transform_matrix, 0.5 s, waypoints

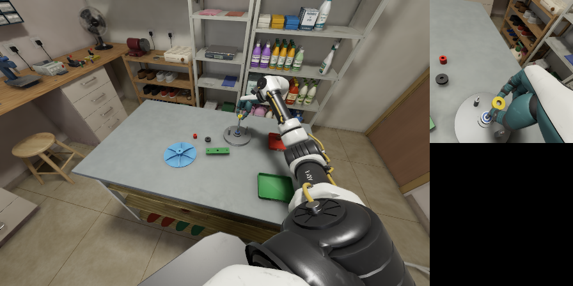R 537 -516 987, 0 29 -96, 100 0 0, 8, tips 15 32 124, 16 64 125, 6 45 63, -10 43 56, -22 42 50. Base. Head -33 45. Camera 74 -50 1460, 57 -38 -73, -54 -84 1
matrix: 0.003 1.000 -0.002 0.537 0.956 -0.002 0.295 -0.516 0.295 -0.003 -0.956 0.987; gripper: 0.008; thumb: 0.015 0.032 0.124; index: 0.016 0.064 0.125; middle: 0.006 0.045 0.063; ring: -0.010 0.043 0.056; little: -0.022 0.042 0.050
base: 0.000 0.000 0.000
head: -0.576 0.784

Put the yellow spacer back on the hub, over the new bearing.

matrix: 0.003 1.000 -0.001 0.537 0.956 -0.003 0.294 -0.516 0.294 -0.002 -0.956 0.936; gripper: 0.000; thumb: 0.017 0.043 0.121; index: 0.017 0.053 0.122; middle: 0.006 0.044 0.063; little: -0.021 0.041 0.051
base: 0.000 0.000 0.001
